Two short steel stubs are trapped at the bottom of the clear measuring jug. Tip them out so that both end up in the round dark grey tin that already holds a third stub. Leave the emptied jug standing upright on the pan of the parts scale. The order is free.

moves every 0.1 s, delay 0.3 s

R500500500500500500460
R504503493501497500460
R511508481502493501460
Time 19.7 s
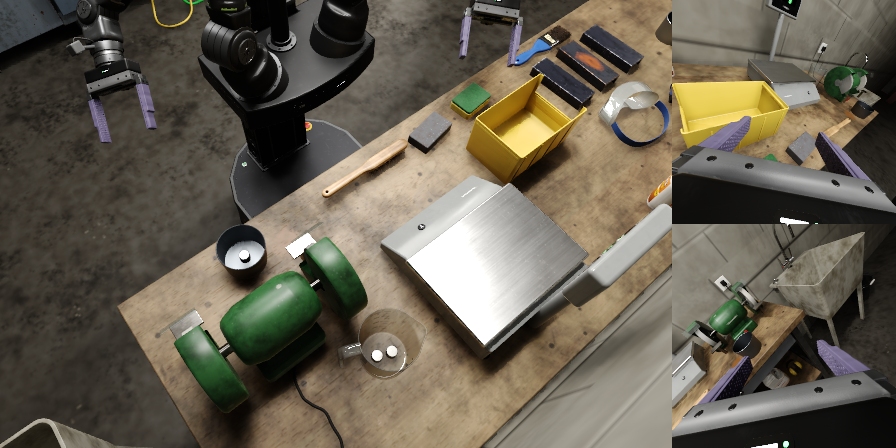C563 R384718418522549416406532494110e433641507 L592718472485543411401488511110e537643562

R517512470502490501500
R521512464502487501460
R523510461502486500460
R524507459502485500461
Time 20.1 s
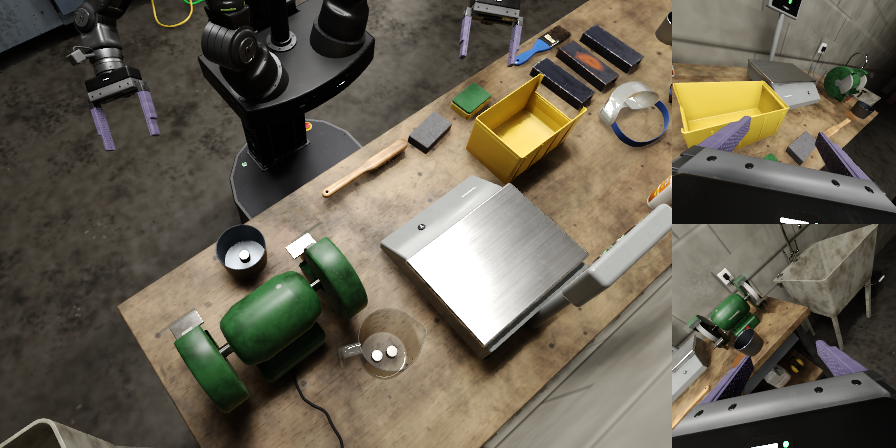C563 R389721410530551420406532485098e427640503 L592718473485542411401488511110e537643562

R526503458502485500500
R527499459502485499500
R528495460502485498500
R529492460501486498500
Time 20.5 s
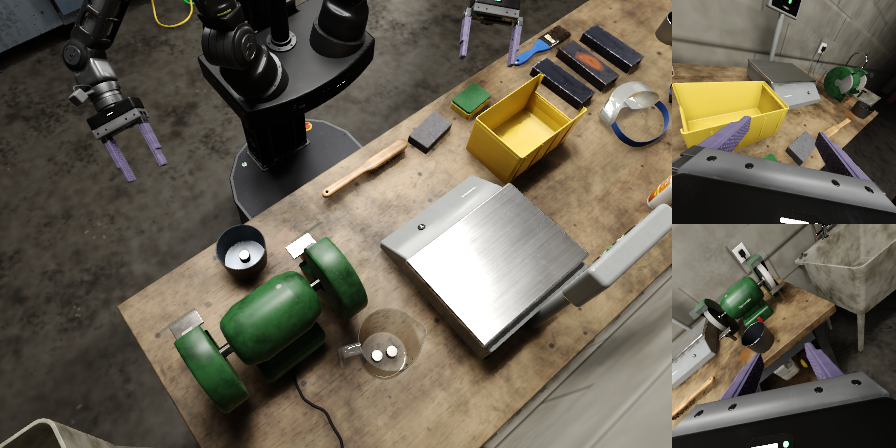C563 R399725392547554431412533465062e416640489 L592718472485543411401488511110e537643562

R531489462501487499500
R532485464500487499500
R533483465500487498500
R535482466500489498500
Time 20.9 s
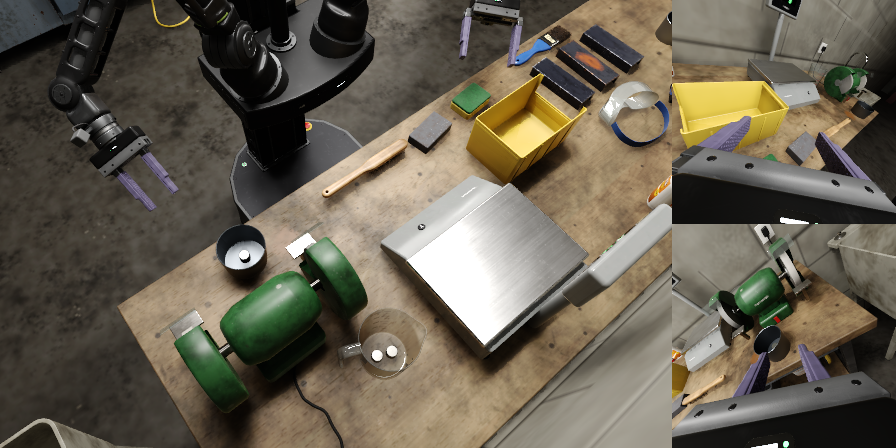C563 R412722374563555445423536448050e411642472 L592718472485543411401488511110e537643562

R536481469500490499500
R537479471499491499500
R538479472499492499500
R539479474499493500500
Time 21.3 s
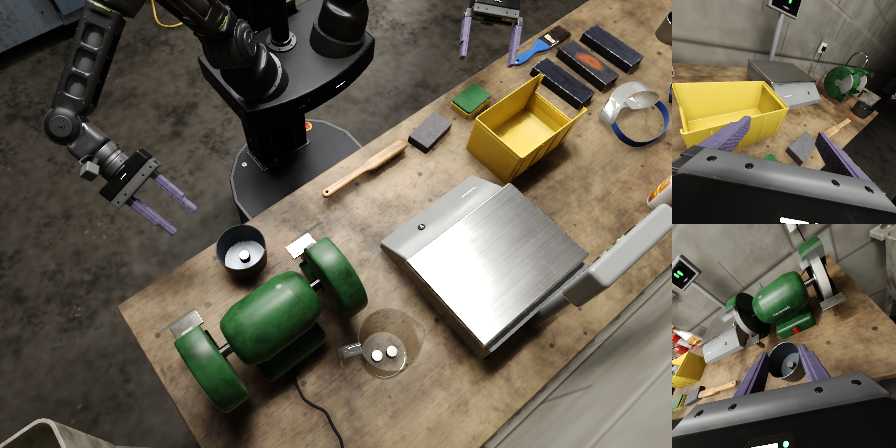C563 R428714359573554458434538435050e410646459 L592718472485543411401488511110e537643562

R540479476499493501500
R541480477499494501500
R543481478498496501500
R544481479498497501500
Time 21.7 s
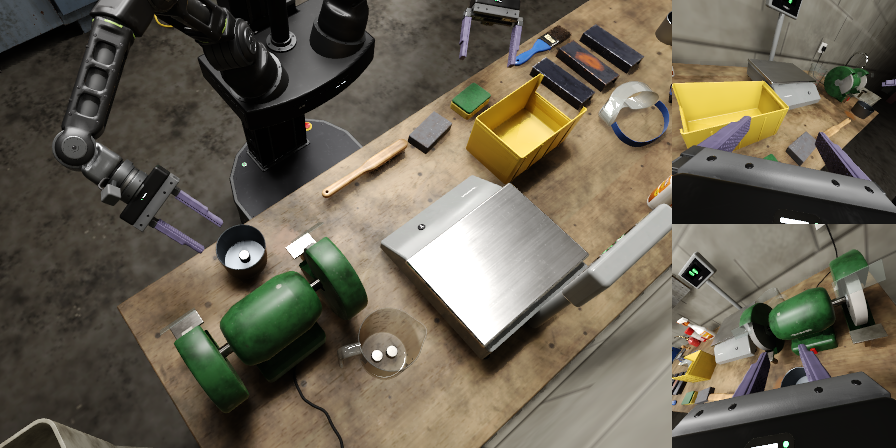C563 R445705347577555467443537427050e413649449 L592718472485543411401488511110e537643562

R544482481498497501500
R545485482498498502500
R546487483497499503500
R548488485497500504500
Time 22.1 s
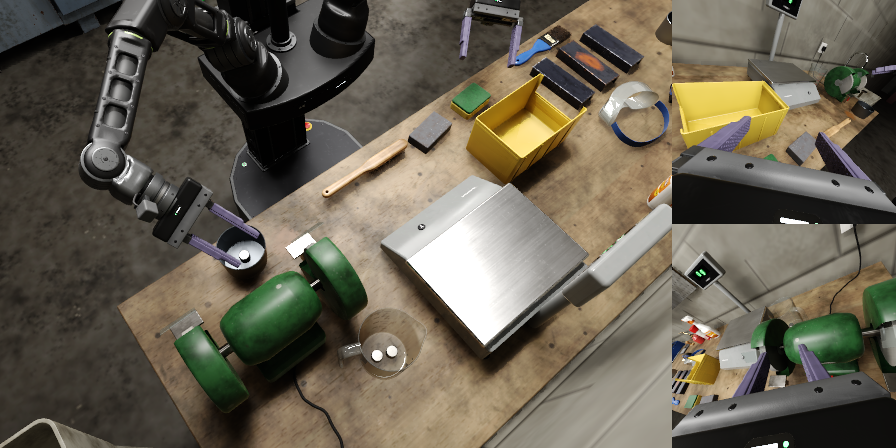C563 R465697337578556472447535423050e418653441 L592718472485543411401488511110e537643562

R548492487497502504500
R548495487497503505500
R548500489496504506500
R549505490496505506500
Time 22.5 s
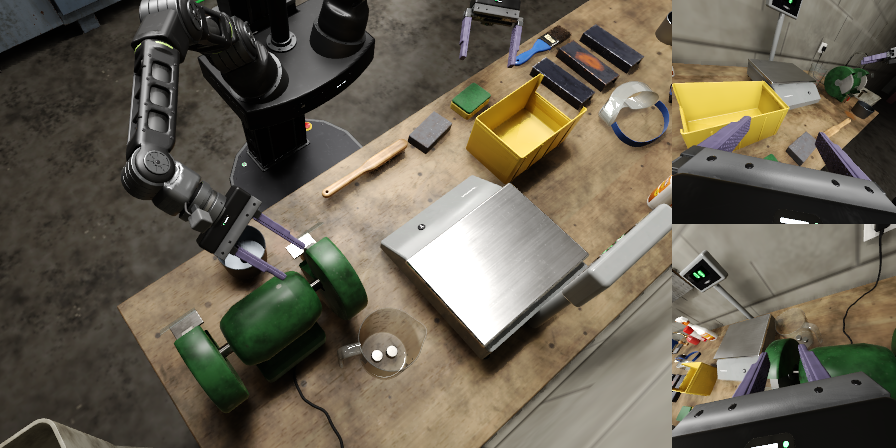C563 R486693330575559470446529421050e426656434 L592718472485543411401488511110e537643562

R547510492496506507500
R546515494496507508500
R542522496495508509500 L499499501
R538528496495509510500
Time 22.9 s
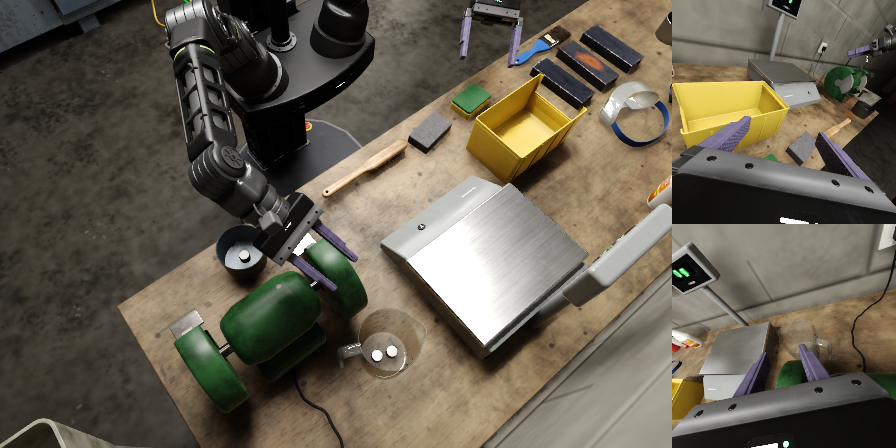C563 R508695325566565462438520424050e438658431 L592718472485543411401488511110e537643562

R531530498496509510500
R524531499496508509500
R516529498496507509500
R510524496496506508500
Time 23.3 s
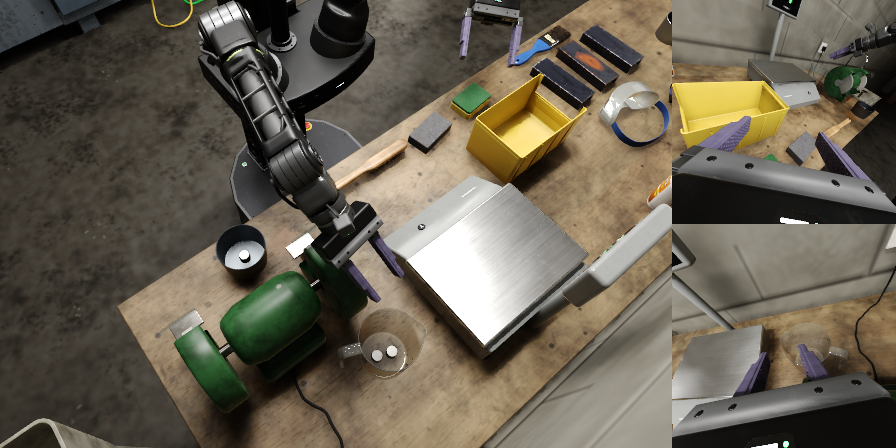C563 R525707323551571451428505431050e453660432 L592718472485543411401488511110e537643562

R505514497497504505500
R501505499
hold
hold
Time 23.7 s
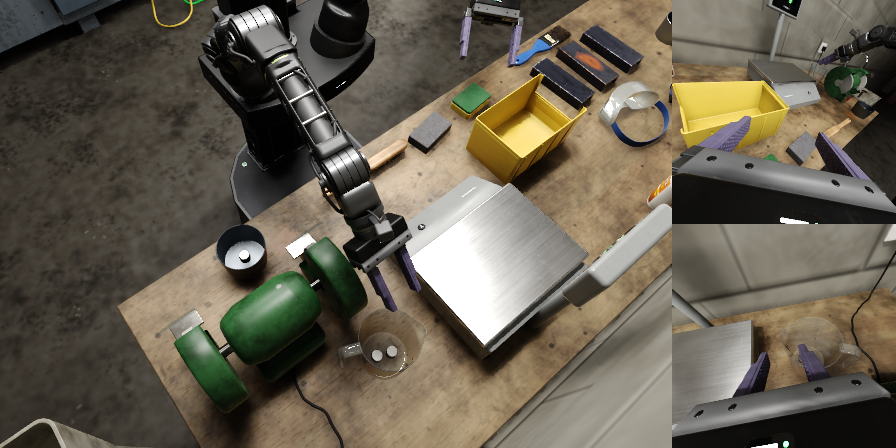C563 R531717321539573444422494438050e463663433 L592718472485543411401488511110e537643562

hold
hold
hold
R498499502
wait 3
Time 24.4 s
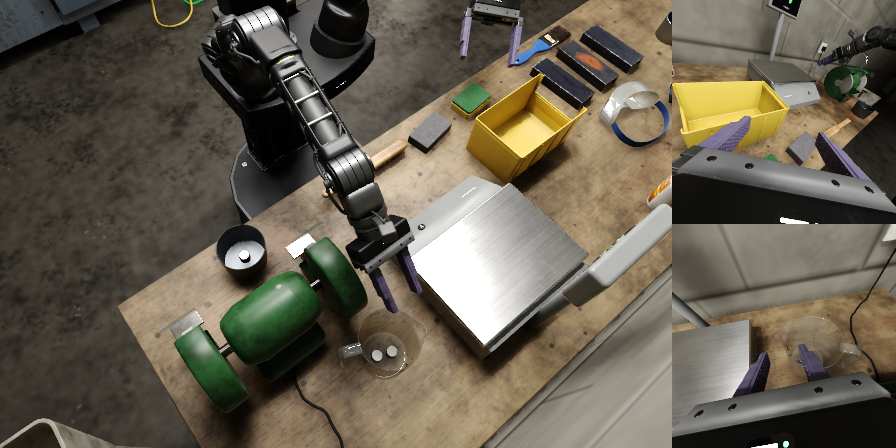C563 R531717321539573444422493438050e463663434 L592718472485543411401488511110e537643562

R502508493
R505517486
R507521484
R507519485
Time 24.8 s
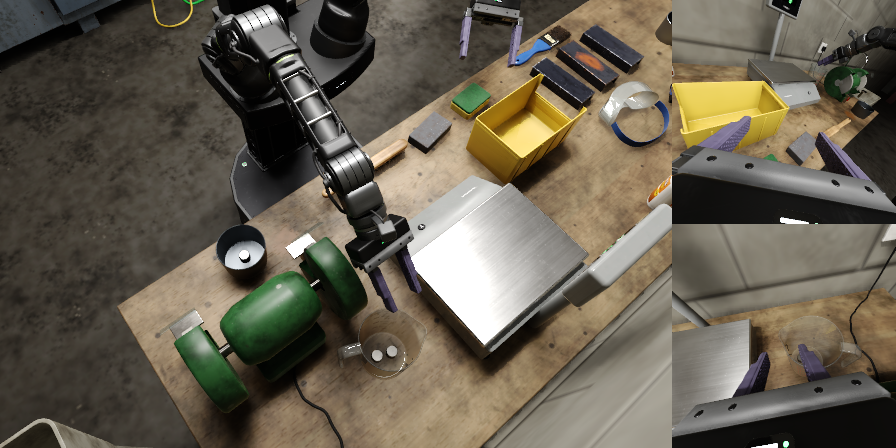C563 R531718320539573444422493438050e464665433 L592718472485543411401488511110e537643562

R507516487
R507514489
R506511491499500500500
R504508493
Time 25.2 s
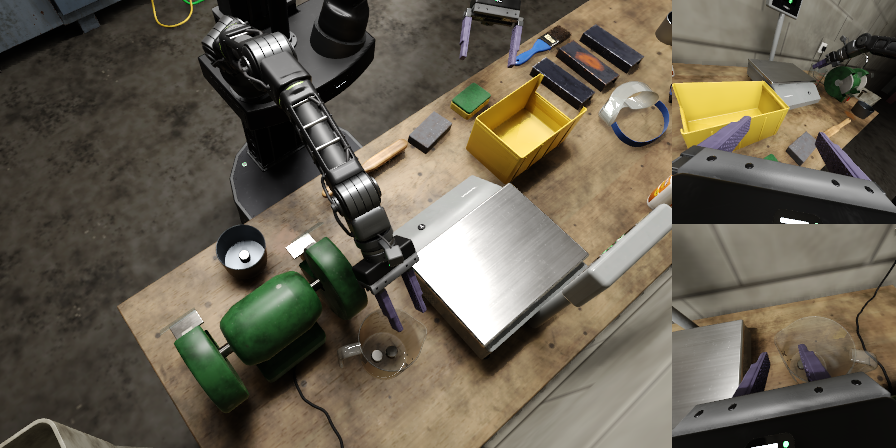C563 R535727313539573444422493438050e468676426 L592718472485543411401488511110e537643562

R501504496
hold
hold
R500498501500500500460
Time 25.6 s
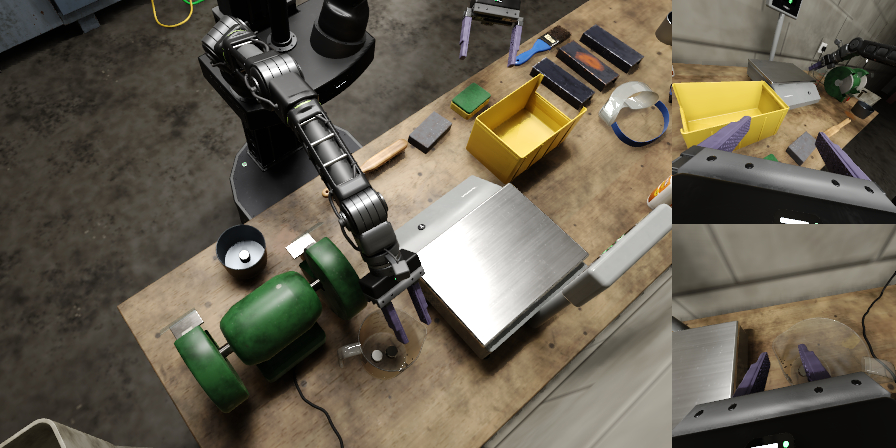C563 R537732310538573444422493438050e470683423 L592718472485543411401488511110e537643562

R500499501500500500460
R499499501500500500460
R498499501
R498499501500500500460
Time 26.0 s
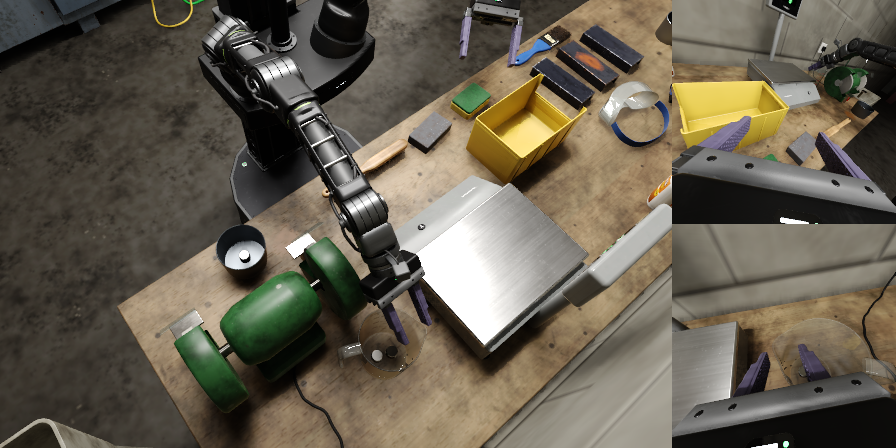C563 R537732310538573444422493438050e470684423 L592718472485543411401488511110e537643562

R499499501500500500465
hold
hold
hold
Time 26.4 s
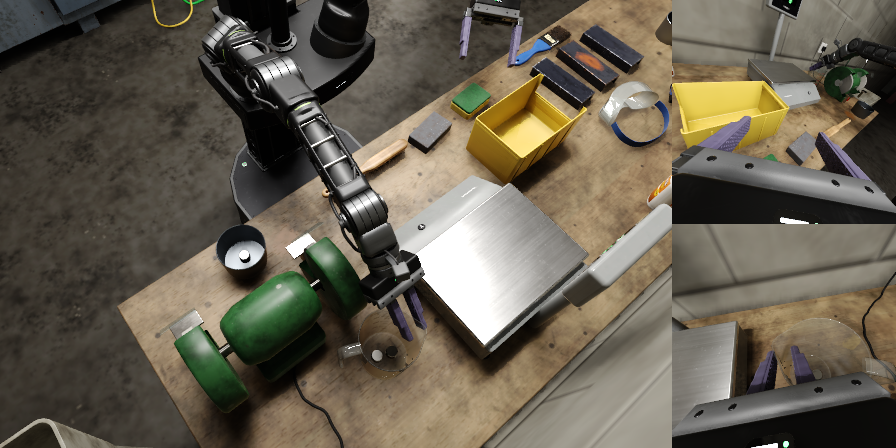C563 R537731310538573444422493438017e470684423 L592718472485543411401488511110e537643562

hold
R499499501
R500493502499500499500
R500484502498500498500
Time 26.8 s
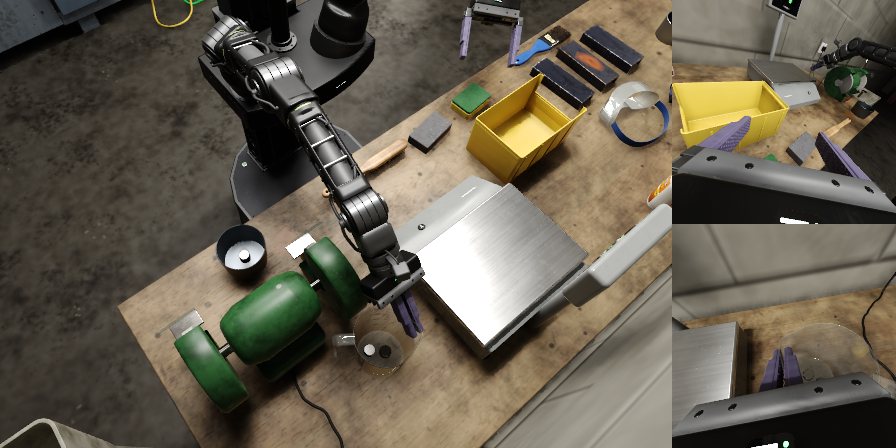C563 R537731310538573444422493438005e470684423 L592718472485543411401488511110e537643562

R503473504496500497500
R505468507495499497500
R507469509495499497500
R507474510495500497500
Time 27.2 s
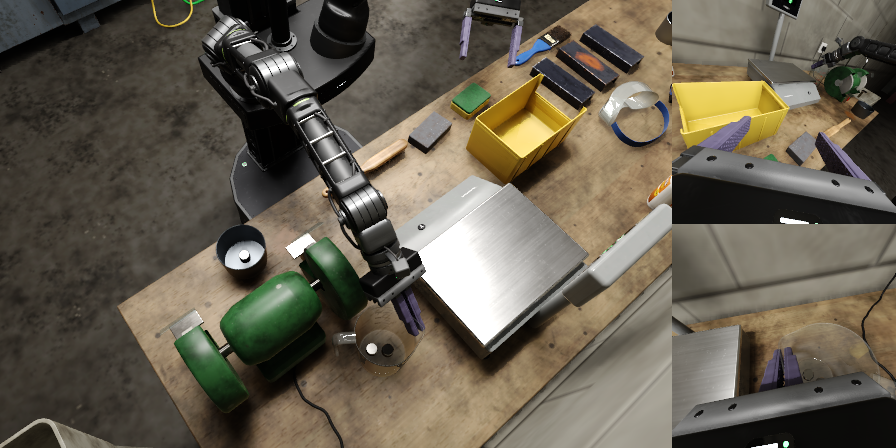C563 R538726310541570442422493438005e469679425 L592718472485543411401488511110e537643562

R505484507496500498500
hold
R498499500500500500500
hold
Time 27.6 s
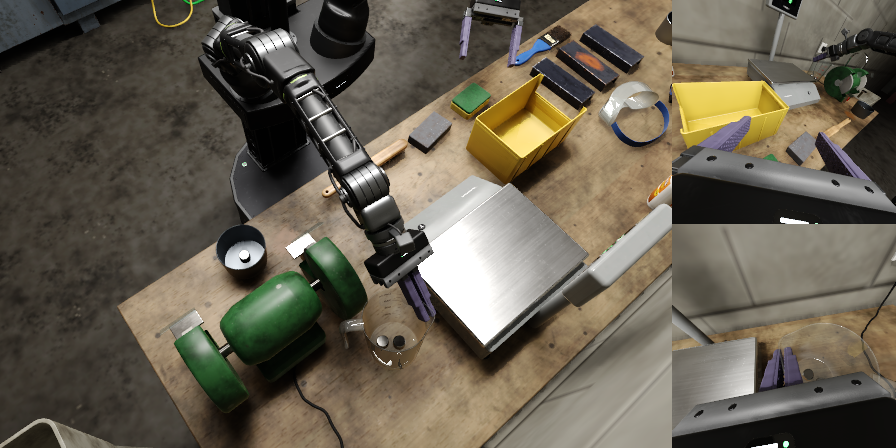C563 R541715314544564437422493438005e468671430 L592718472485543411401488511110e537643562

R498496501499500501500
R498484499495499503500
R498472497491498505500
R496463497488496508500
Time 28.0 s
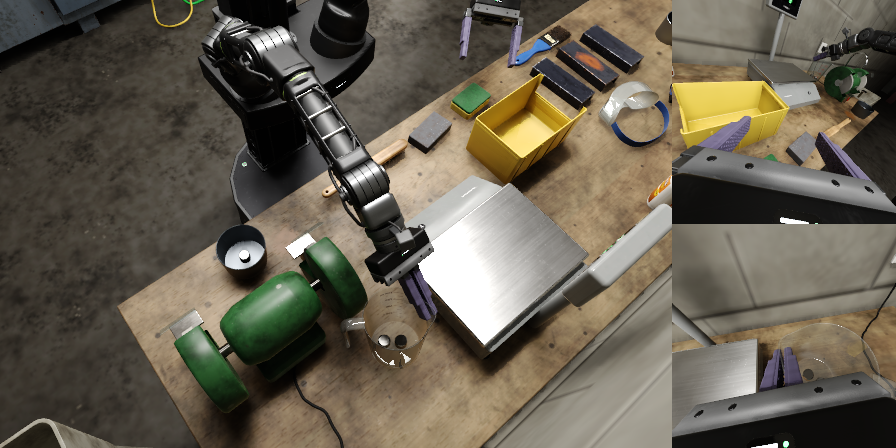C563 R541715314544564437422493438005e468671430 L592718472485543411401488511110e537643562

R494459499488496511500
R490458502489496513500
R487461506490495515500
R482465510492495516500
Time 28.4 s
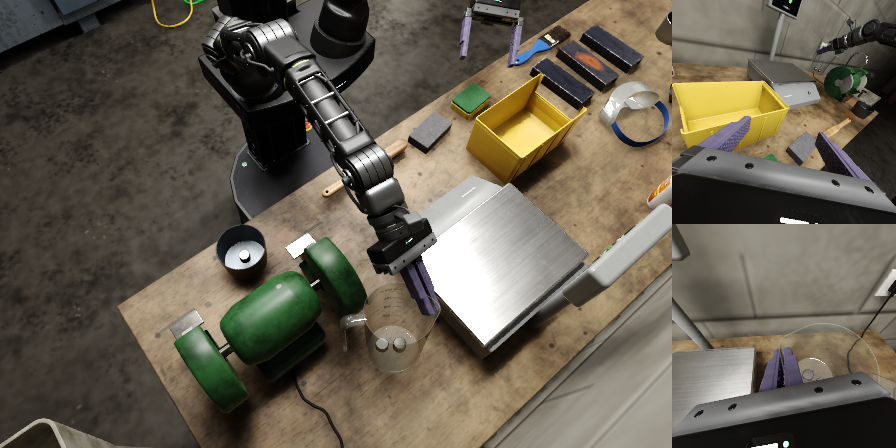C563 R540701312540559430427474437005e469668433 L592718472485543411401488511110e537643562

R477469513493495516500
R471473517495494517500
R467477521497494517500
R463482524498495517500e476475519
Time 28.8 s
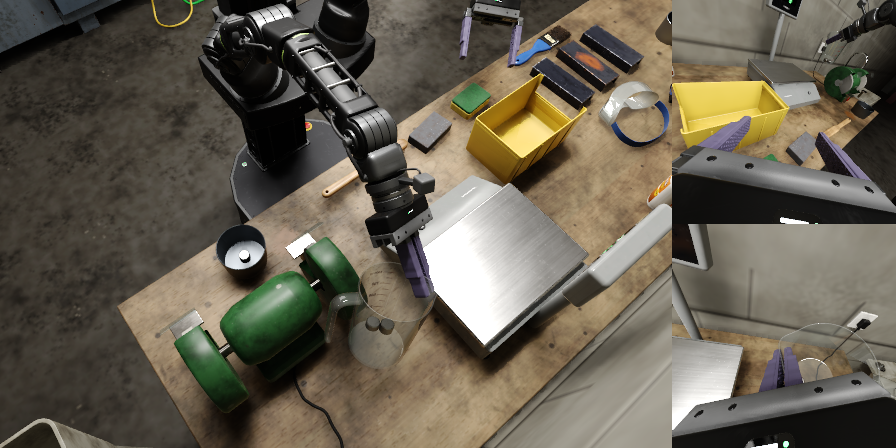C563 R533686316532558425441450436005e467662438 L592718472485543411401488511110e537643562

R460486527499494517500e472476520
R458491528501494516500e472479521
R455496529503495516500
R454500528504497517500
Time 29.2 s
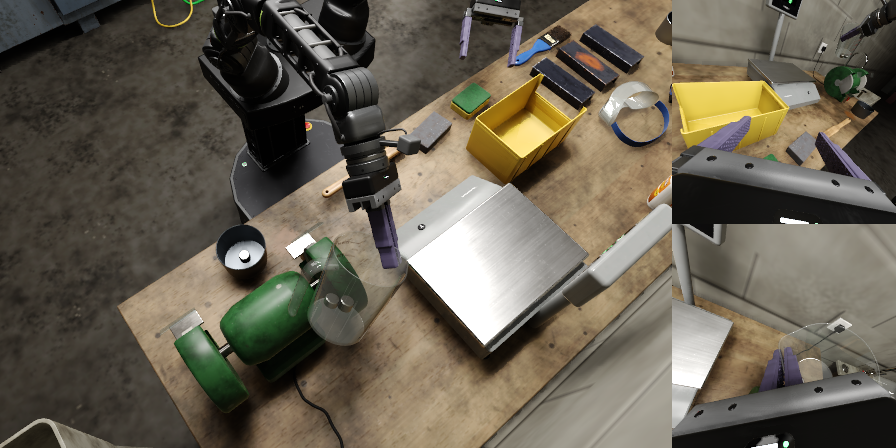C563 R517677326523562425462435434005e457650447 L592718472485543411401488511110e537643562

R455504527505498517500
R457508526506499517500
R457512524507500518500
R458515522507501518500
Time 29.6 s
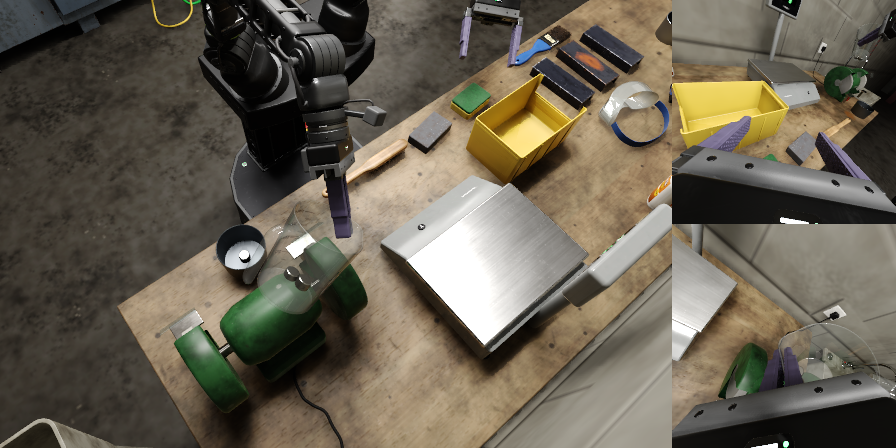C563 R498677338511571430482432429005e444643455 L592718472485543411401488511110e537643562

R458517520507501517500
R459519520507501517500
R458521519507501517500
R458524517508500517500
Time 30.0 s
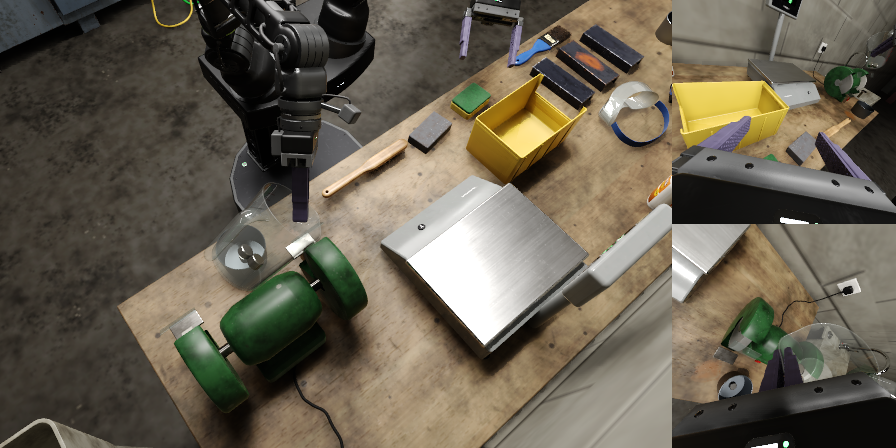C563 R480684348492578438498438422005e437642459 L592718472485543411401488511110e537643562

R458526516508499516500
R459528514508498515500
R460529512509496514500
R464527510509496512500
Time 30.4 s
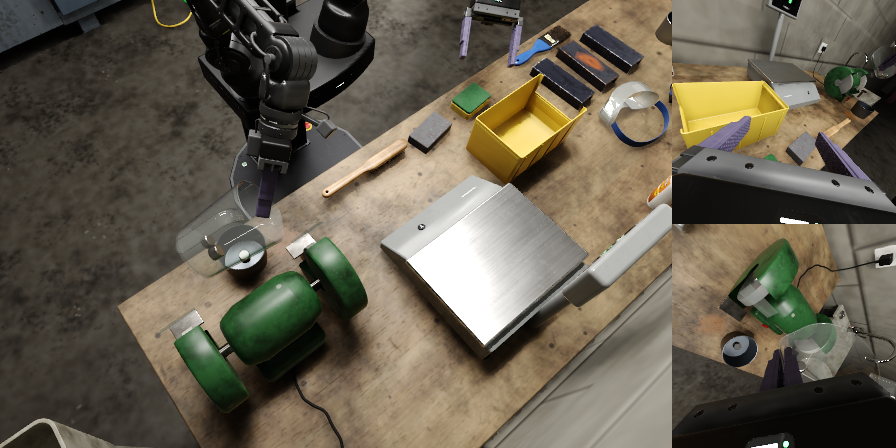C563 R462695355473581447513449415005e431641460 L592718472485543411401488511110e537643562

R470524508509496510500
R475519507508496508500
R480514505506497506500
R488507503
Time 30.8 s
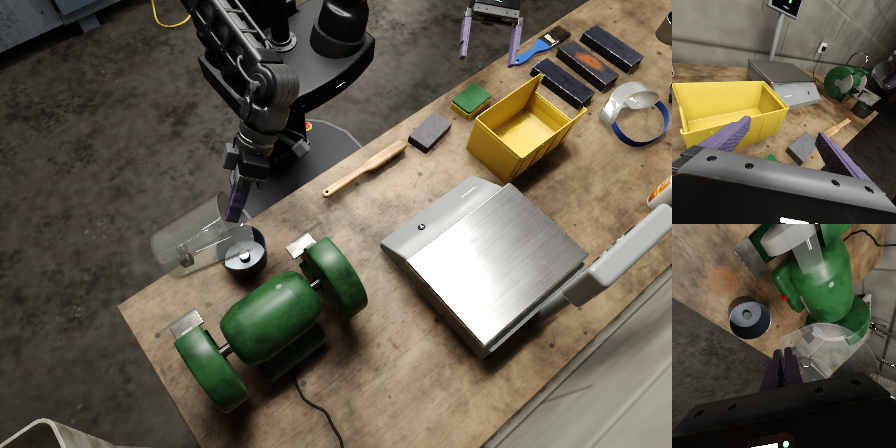C563 R446707359462582457526465410005e427642459 L592718472485543411401488511110e537643562

R496501502501500501500
R500498501500500501500
hold
R498499501499500501500
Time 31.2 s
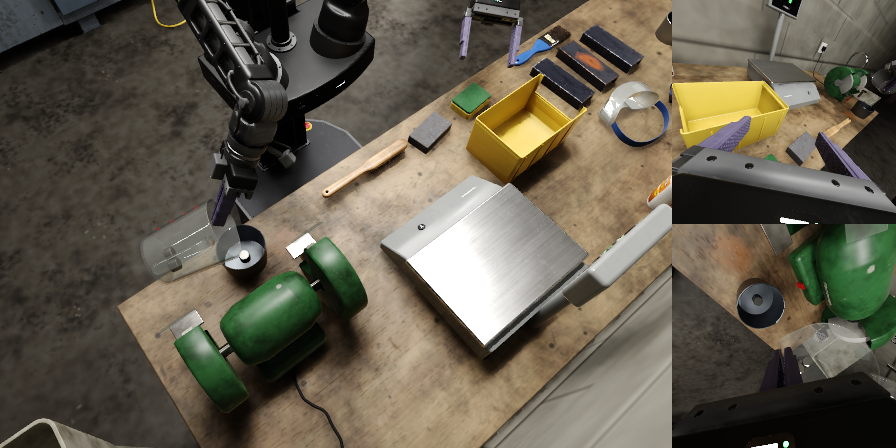C563 R441712360459583462530473409005e426642459 L592718472485543411401488511110e537643562

R492505504502498504500
R485511507506497508500
R481516509508496511500
R480519510509495513500
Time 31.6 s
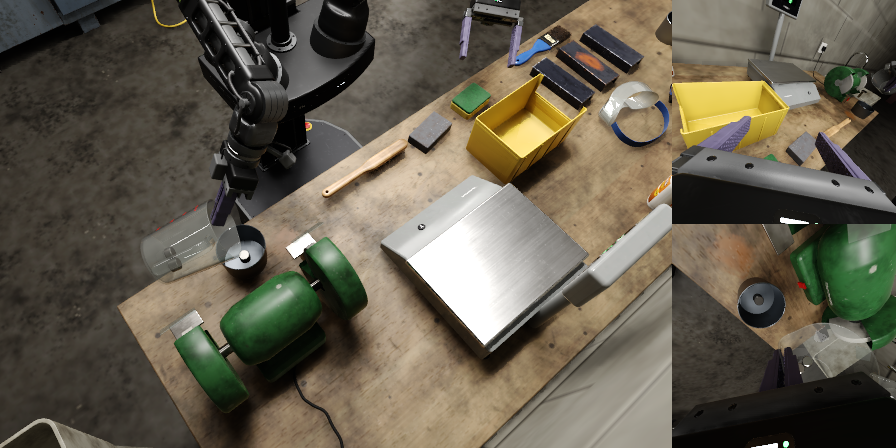C563 R439713361458582463532475409005e427642459 L592718472485543411401488511110e537643562

R480519510508495515500
R482519510506495515500
R486517509503495516500
R490515508501496516500
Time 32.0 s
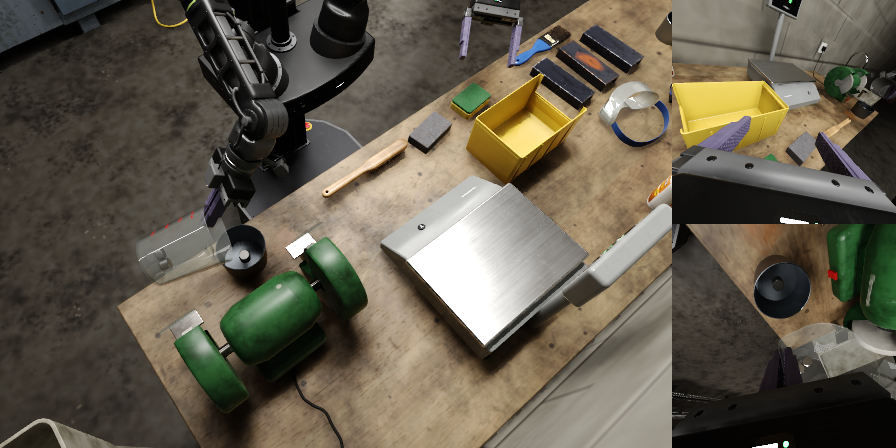C563 R431722365445578470542495409005e432642457 L592718472485543411401488511110e537643562

R496511506498498515500
R501508504496499514500
R503505503495500512500
R503503503494500510500
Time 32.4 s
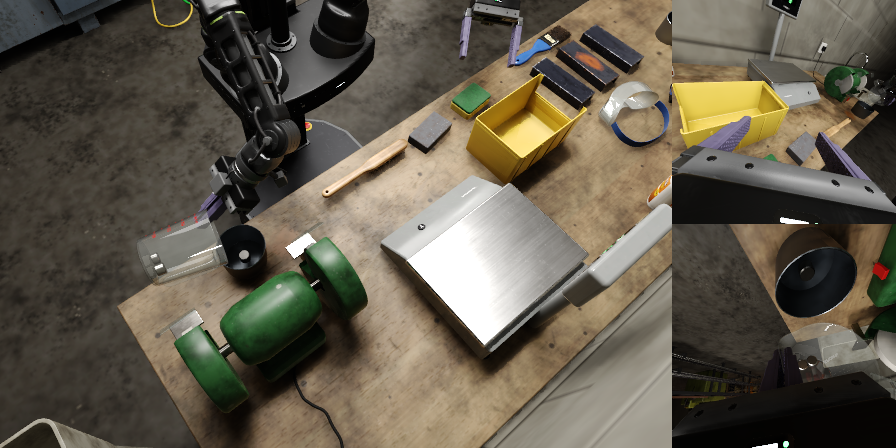C563 R427729368430564469546508412005e442643454 L592718472485543411401488511110e537643562

R503501502495499509500e526506501
R502499502496500508500e525506503
R501498501
hold
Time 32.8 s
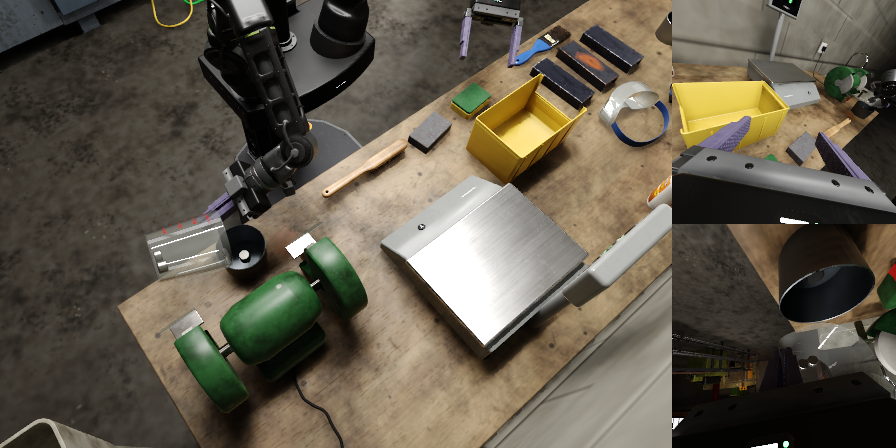C563 R428731369420549465545510411005e454646454 L592718472485543411401488511110e537643562

hold
hold
hold
hold
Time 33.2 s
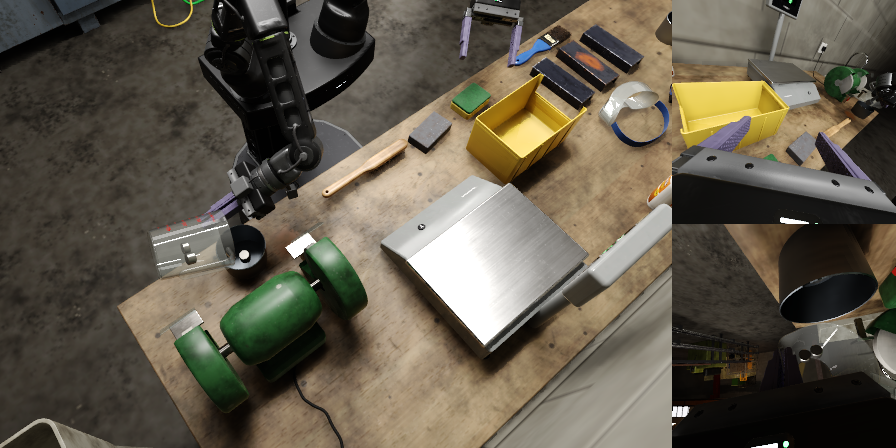C563 R429731369419546464544510411005e457647454 L592718472485543411401488511110e537643562

hold
hold
hold
hold
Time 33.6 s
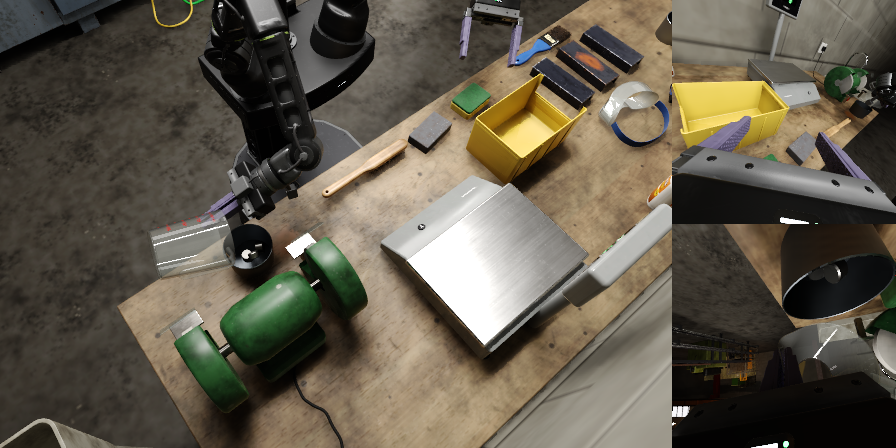C563 R429731369419546464544510411005e457647454 L592718472485543411401488511110e537643562

hold
hold
R502499501496499496500
R504500502492499492500
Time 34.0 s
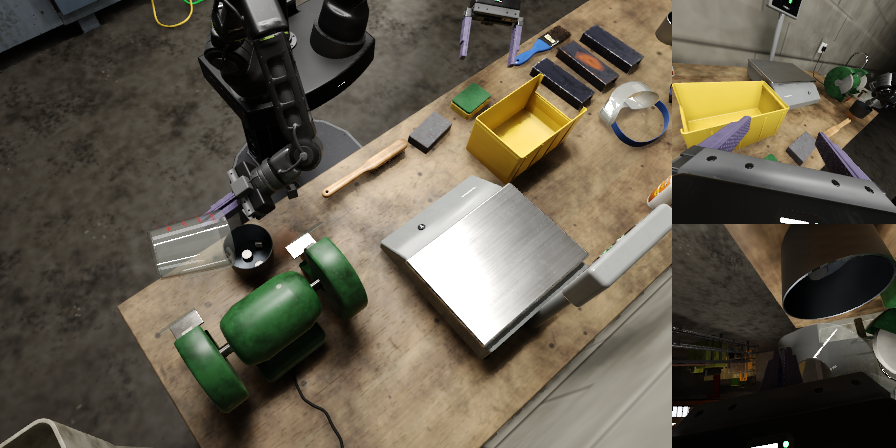C563 R429731369419546464544510411005e457647454 L592718472485543411401488511110e537643562

R508500507490499489500
R514501513489499487500
R522501520489499485500
R528501525490499485500
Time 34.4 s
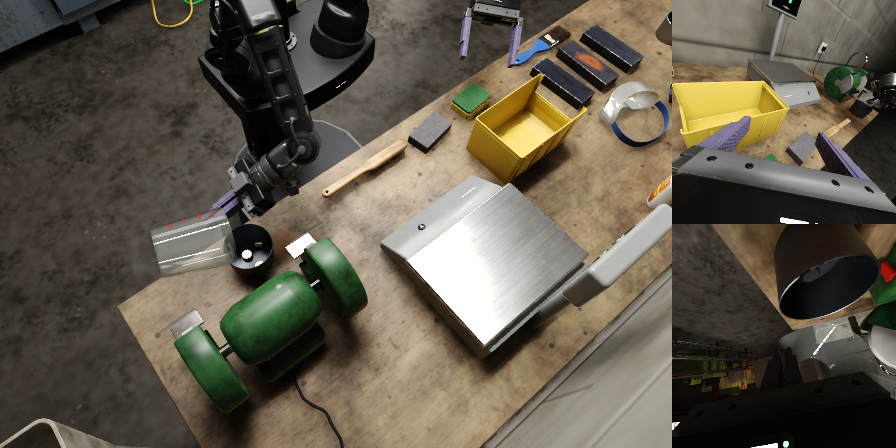C563 R431731370424551459546496411005e451644457 L592718472485543411401488511110e537643562

R534499529492499485500
R539496530494499485500
R543493529495498485500
R545491528496498486500
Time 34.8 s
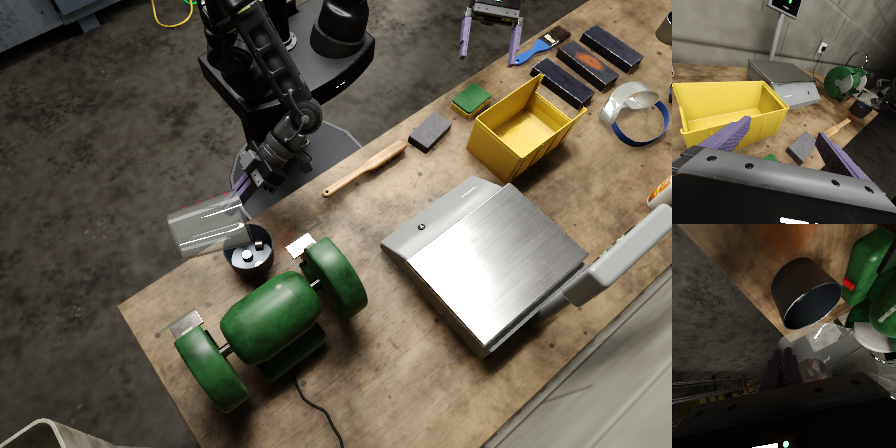C563 R444732380438560449544472415005e438640463 L592718472485543411401488511110e537643562

R547488526497499487500
R548486524498499487500
R549485521498498486500
R550483518499498486500
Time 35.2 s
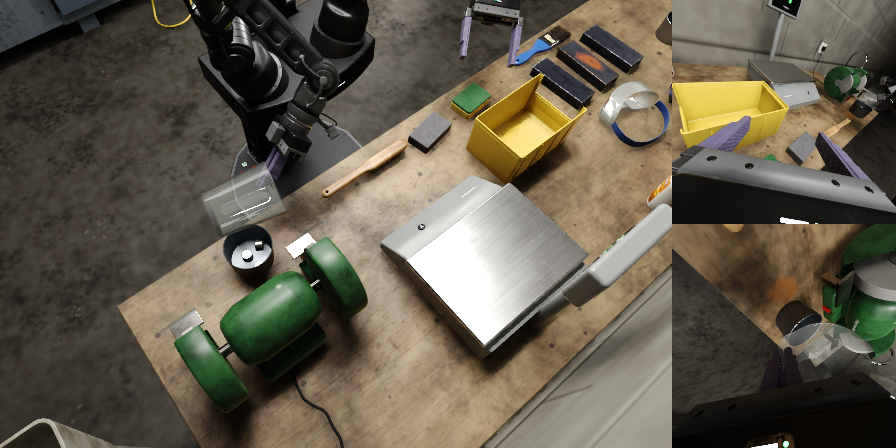C563 R464728392454568443538458418005e430640465 L592718472485543411401488511110e537643562

R550481515500498486500
R550480513500498486500e510497509
R550479510500498485500e511497509
R551477507500497485500
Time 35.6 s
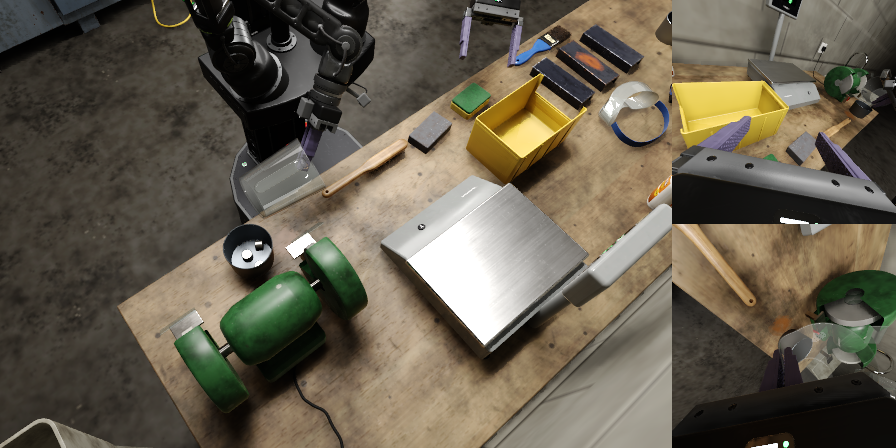C563 R486721400470576441530449419005e432639467 L592718472485543411401488511110e537643562

R549476503500497485500
R548476500501498484500
R547476496501498483500
R546476493501497483500
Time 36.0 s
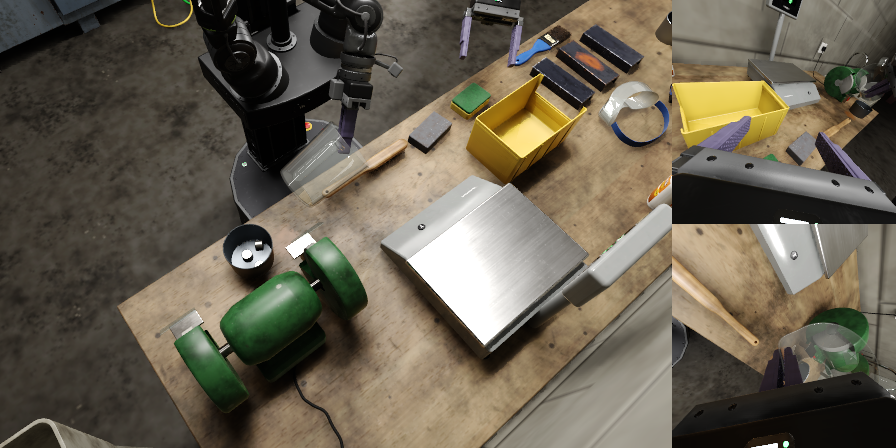C563 R509711403490581442521444420005e437638471 L592718472485543411401488511110e537643562

R543477490501497482500
R541478487502498482500
R538480484502499482500
R537482480502499481500
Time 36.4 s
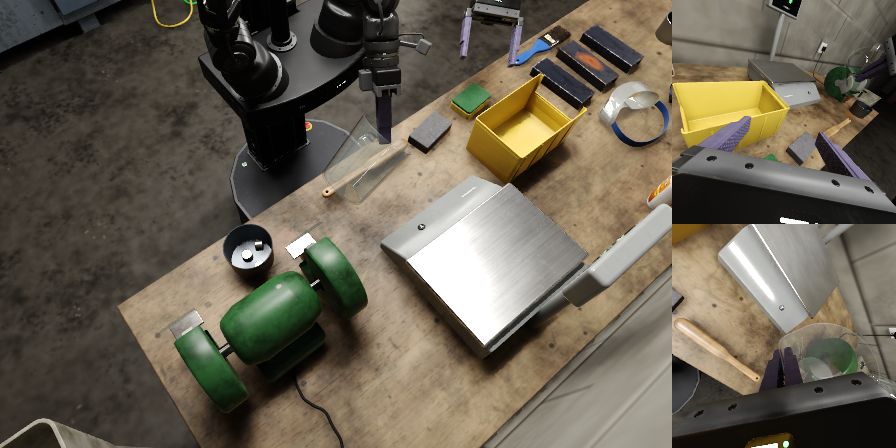C563 R529702401513582444509443418005e442639471 L592718472485543411401488511110e537643562

R536485476503500482500
R536487472504502482500
R536492468505503483500
R535498465506505485500
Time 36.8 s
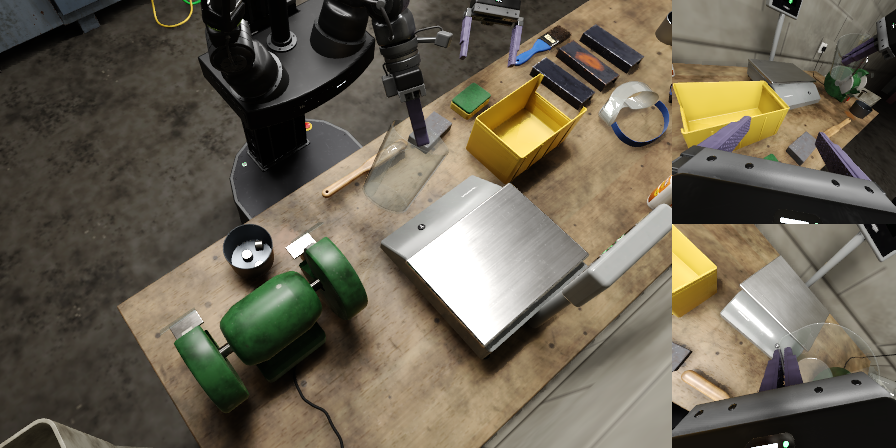C563 R547694392535578449494447415005e448640468 L592718472485543411401488511110e537643562

R535504463508506488500
R534508464509507490500
R531511466510507491500
R528512470510506492500
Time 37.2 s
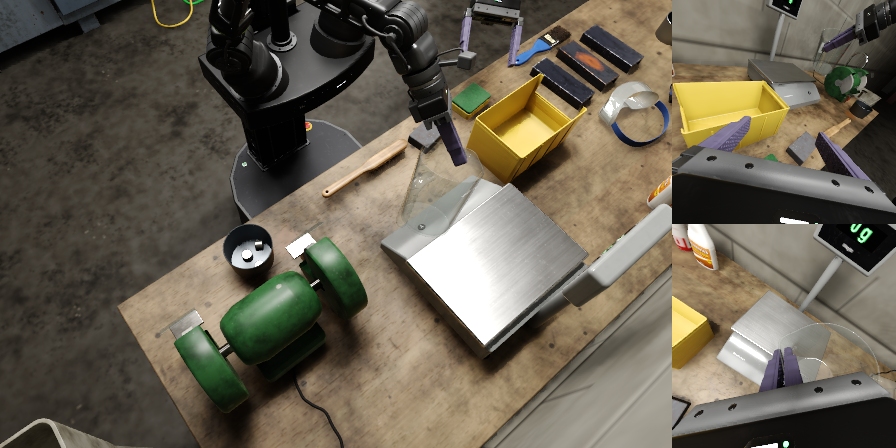C563 R563693378549574454477460411005e462646459 L592718472485543411401488510110e537643562

R523512476510505493500
R518510483509503494500
R512507488507502494500
R506504492506502494500
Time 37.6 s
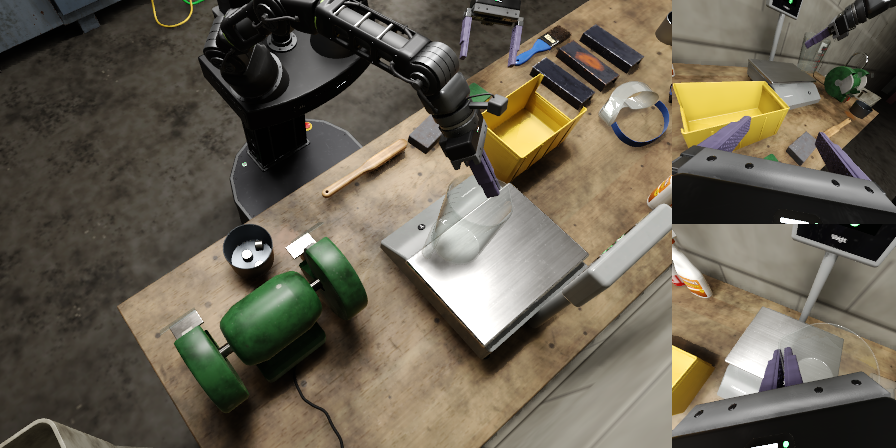C563 R577699365553576462465479409005e477662446 L592718472485543411401488510110e537643562

R502504495504501496500
R500505498502500497500
R499508500
R498508500
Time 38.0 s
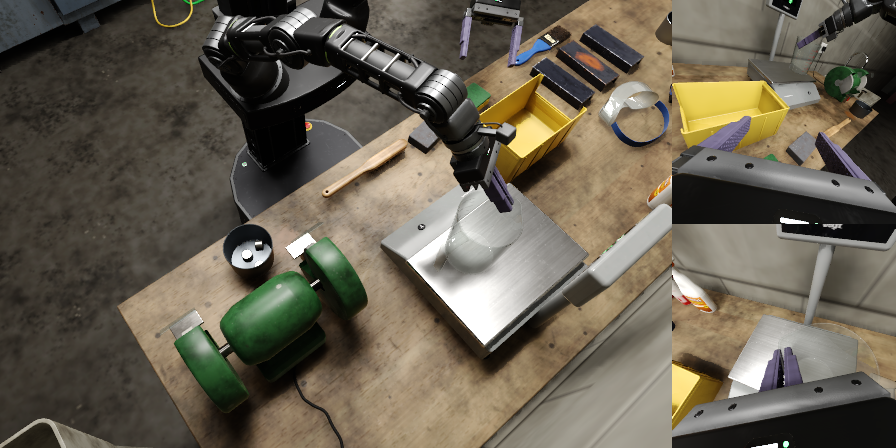C563 R581702361558575468462491408005e481671439 L592718472485543411401488511110e537643562

R498504501500501500500
hold
hold
hold
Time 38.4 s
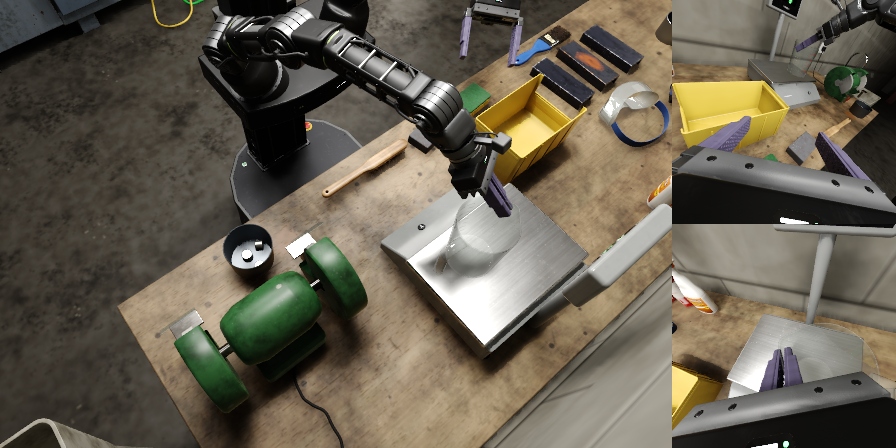C563 R581705361560574469461492408005e479670440 L592718472485543411401488511110e537643562

hold
hold
R498499500
R498499499
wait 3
R498499501
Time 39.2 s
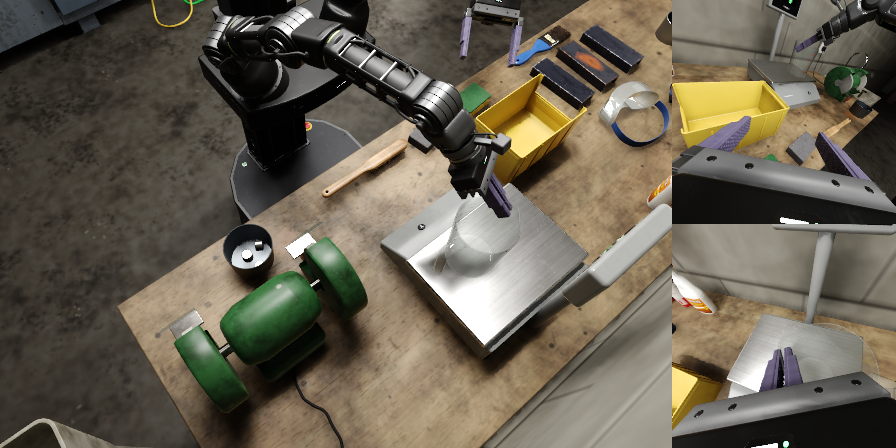C563 R581705361559574469461492408005e480670440 L592718472485543411401488511110e537643562

R498500500500500500535
hold
hold
hold
hold
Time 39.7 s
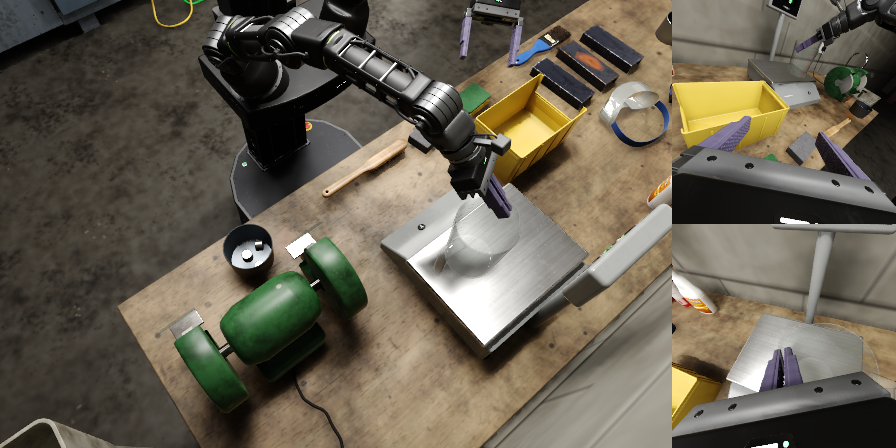C563 R581705361560574469461492408005e480670439 L592718472485543411401488511110e537643562

hold
hold
hold
R497498501
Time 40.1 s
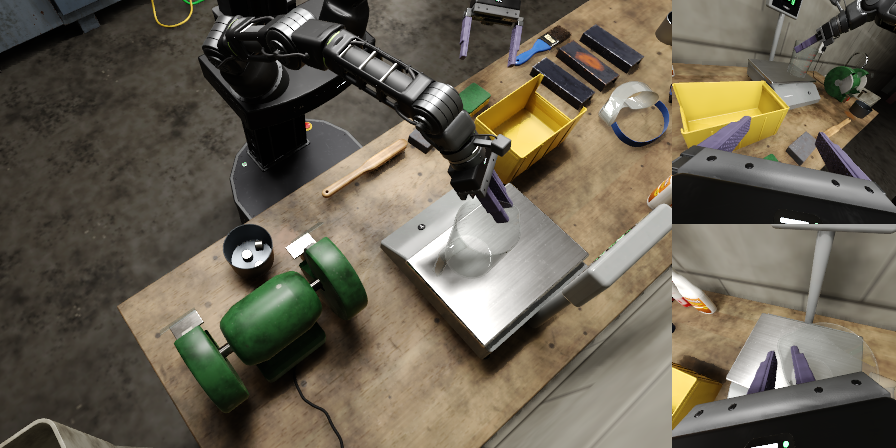C563 R581705361559574469461492408034e480670439 L592718472485543411401488511110e537643562

R492492504
R486483508
R479475511
R475470512500500500540
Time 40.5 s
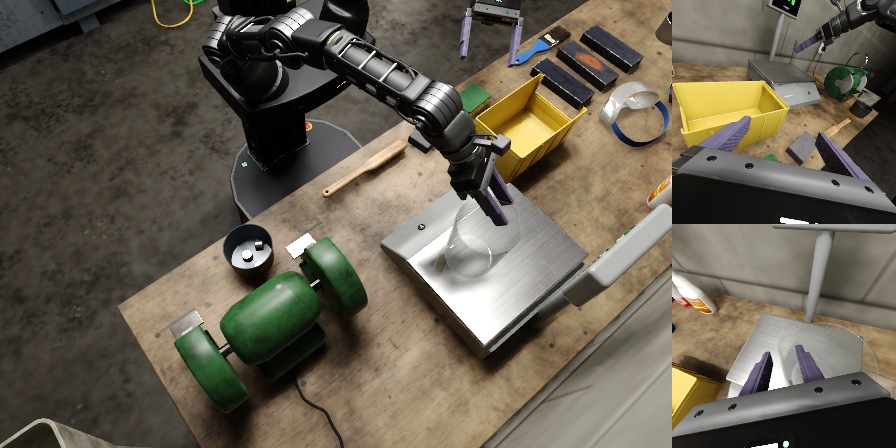C563 R580705361559574469461492408040e478668440 L592718472485543411401488511110e537643562

R474469513500500500540
R475470513500500500540
R477474511501500500540
R481479510501500501540
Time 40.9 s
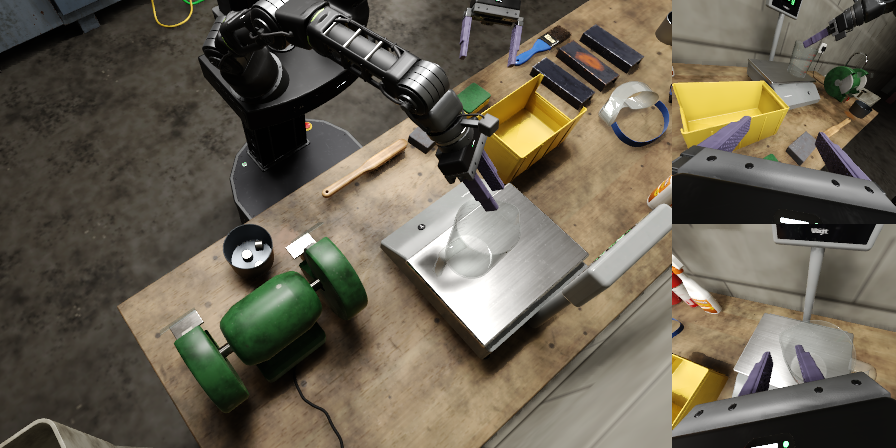C563 R571694366560574468461492408040e469657446 L592718472485542411401488511110e537643562

R489488505500500501540
R496496502500500500539
hold
hold
